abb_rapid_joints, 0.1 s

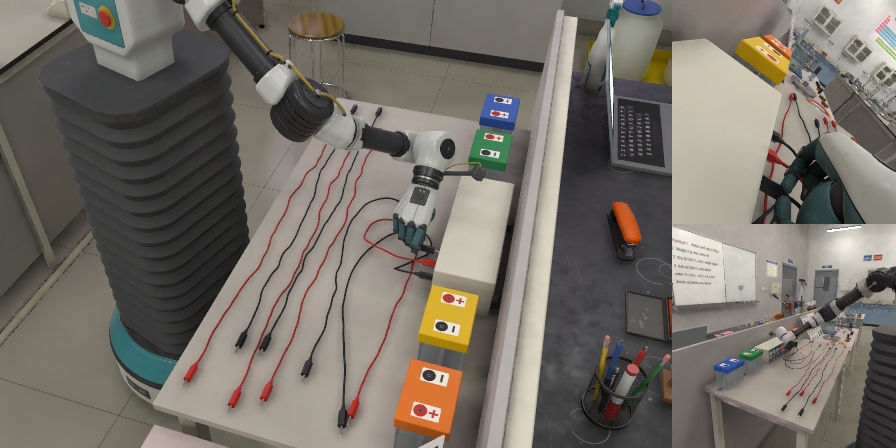R joints -16 56 63 35 -103 147, 55 -702 40, -25 -8 -97, -94 -21 26, 0, tips 18 36 106, 19 54 107, 6 45 63, -10 43 56, -22 42 51. Torso joints 412. Base. Camera -849 -1136 1019, 60 43 -67, 58 -81 0
MoveAbsJ [-16.0,55.9,63.0,35.2,-102.8,147.2], vmax, fine, tool0;
g_MoveTo 0.0;
Set_thumb [17.7,36.0,105.8];
Set_index [19.1,53.5,107.2];
Set_middle [6.3,44.6,62.8];
Set_ring [-9.9,42.9,55.9];
Set_little [-21.8,41.5,51.1];
Set_torso [412.1];
Set_base [0.0,0.0,0.0];

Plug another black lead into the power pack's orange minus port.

MoveAbsJ [-14.8,55.4,61.6,34.0,-102.5,146.2], vmax, fine, tool0;
Set_thumb [18.5,41.0,103.5];
Set_index [19.2,49.3,104.7];
Set_middle [6.3,44.8,63.5];
Set_ring [-10.0,43.2,55.8];
Set_little [-21.4,41.5,51.0];
